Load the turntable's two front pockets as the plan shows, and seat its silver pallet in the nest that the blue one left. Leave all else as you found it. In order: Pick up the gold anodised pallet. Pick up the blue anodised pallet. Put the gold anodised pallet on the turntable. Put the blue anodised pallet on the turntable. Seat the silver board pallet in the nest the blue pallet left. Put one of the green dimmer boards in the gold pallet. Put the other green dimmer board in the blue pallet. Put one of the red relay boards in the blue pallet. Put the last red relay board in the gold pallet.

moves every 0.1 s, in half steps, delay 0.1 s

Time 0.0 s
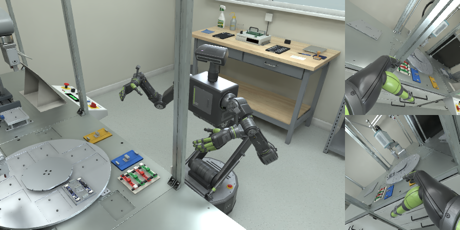C531 R438697634537524410408497461096t515488623i521606624m504606625r487607622l472604602e480749711 L536686514419533549549492587096t515512623i521394624m504394625r487393622l472396602e628730535

hold
B501496500
B503485500
L497498503 B505470500
R491504507 L491496507 B507457499
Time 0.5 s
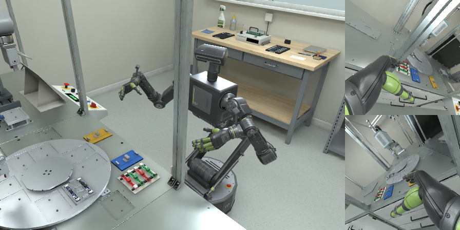C531 R436696636537524410408497461096t515488623i521606624m504606625r487607622l472604602e478749713 L534687515419532549549492587096t515512623i521394624m504394625r487393622l472396602e626730537

B509448499
B510443499
B510442500
B509445499
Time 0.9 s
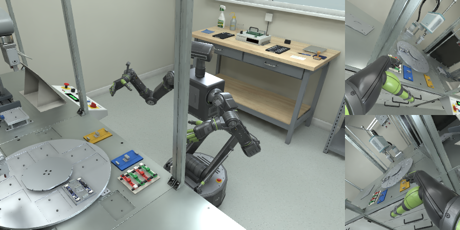C531 R417697652537524410408497462096t515488623i521606624m504606625r487607622l472604602e462749727 L514686532419533549550493586096t515512623i521394624m504394625r487393622l472396602e610730550

B508453499
B506464499
B504478500
hold
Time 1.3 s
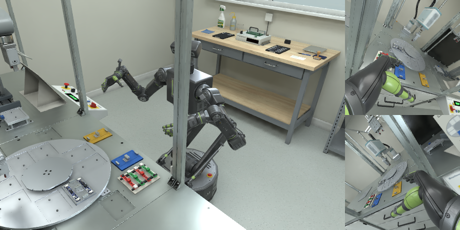C531 R402697665537523410408498462096t515488623i521606624m504606625r487607622l472604602e446749741 L499686544420533549550493586096t515512623i521394624m504394625r487393622l472396602e593730564

hold
hold
hold
hold
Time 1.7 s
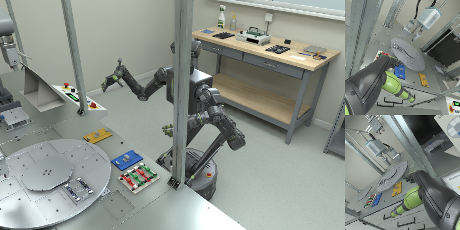C531 R403696664537524410408497462096t515488623i521606624m504606625r487607622l472604602e444749742 L500687544419533549550492586096t515512623i521394624m504394625r487393622l472396602e592730565

hold
hold
hold
hold
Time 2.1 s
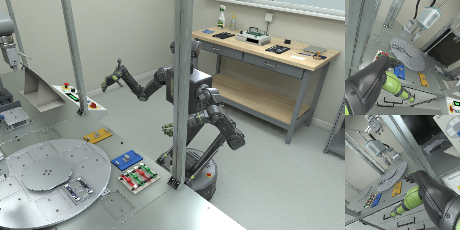C531 R402697665537524410408497462096t515488623i521606624m504606625r487607622l472604602e444749742 L499686544419533549550492586096t515512623i521394624m504394625r487393622l472396602e592730565

Lr500504501
Li501500500m501500500r500524499l501512505
Li502500500m502500500r501557481l505543504
Li502500500r502559455l507562480
Lr502536452l505549456
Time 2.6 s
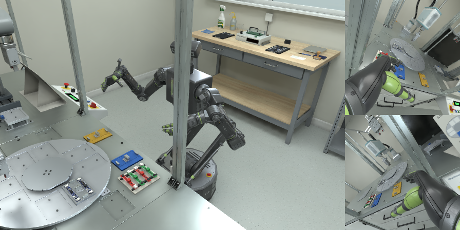C531 R402697665537524410408497462096t515488623i521606624m504606625r487607622l472604602e444749742 L500686544419533549550492586096t515512623i522395624m505394625r487424619l474414609e592730565

Lr501510469l502520460
Ll500501479
Lr501500498l501500494
Lr501500498l501500498
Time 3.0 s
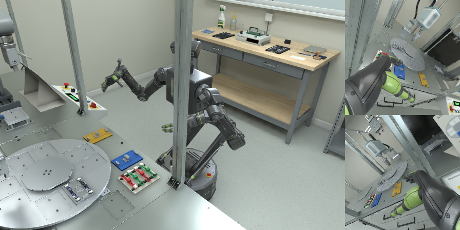C531 R402697665537524410408497462096t515488623i521606624m504606625r487607622l472604602e444749742 L500686544419533549550492586096t515512623i523394624m506394625r490460571l478461564e592730565

L497498503498500499500r500500498l501500498
L492496506496502499500r500500498
L486494510493504495500r500500498l500500498
L483494513491506495500r500500498
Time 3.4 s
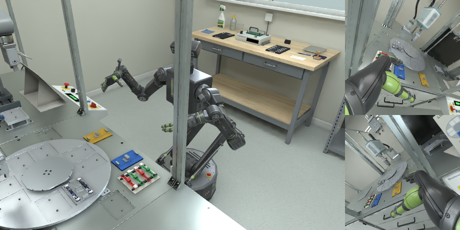C531 R402697665537524410408497462096t515488623i521606624m504606625r487607622l472604602e444749742 L499686545420534549550493586096t515512623i523394624m506394625r490460569l479462562e592729565

L477494517487508493500
L473494522484508492500l500499499e493474483
L472494524481508489500r500499499
L472498524479508488500
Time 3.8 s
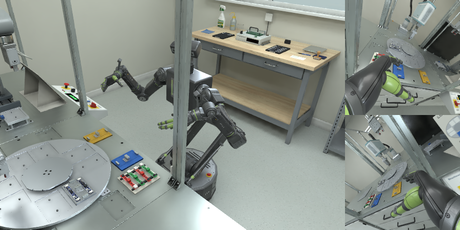C531 R402697665537524410408497462096t515488623i521606624m504606625r487607622l472604602e445749742 L494686548424543550554498584096t515512623i523394624m506394625r490460567l479461560e591724561

L475500523478510486500
L477504522476508485500e504446482
L483506517474506484500e511442487
L489512513474506482500e516442491
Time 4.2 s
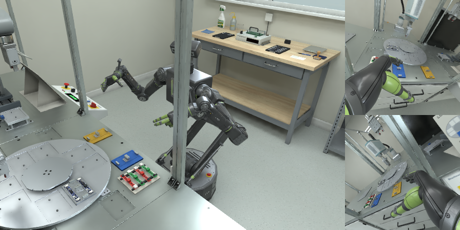C531 R402697665536524410408497462096t515488623i521606624m504606625r487607622l472604602e445749742 L489686553433558546560506580096t515512623i523394624m506394625r490460566l479461560e591714557

L496514505474504482500e518440496
L504520499475500480500e523440502
L513522492475498480500e527440508
L522524485477496481500e538446514
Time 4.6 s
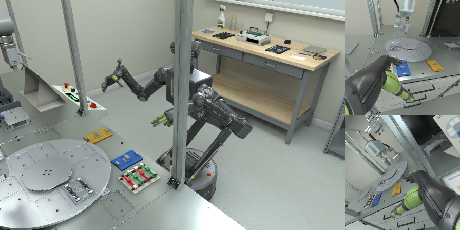C531 R402697665537524410408497462096t515488623i521606624m504606625r487607622l472604602e444749742 L488691554444575535563512576096t515512623i523394624m506394625r490460566l479461560e595701556

L532526477479496482500e540454519
L539528474483494483500e542462526
L544528471485492484500e542466530
Re499502502 L549530469488490485500e544472533
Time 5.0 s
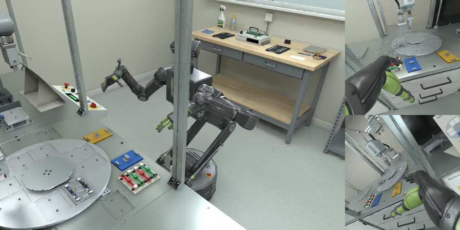C531 R402697665537524410408497462096t515488623i521606624m504606625r487607622l472604602e445749742 L495697549453586520563516576096t515512623i523394624m506394625r490460566l479461560e603691560

L553528470491488488500e543480535
L557528472493488491500e546492538
L556532475494490492500e540498538
L550532480498490493500e537504534
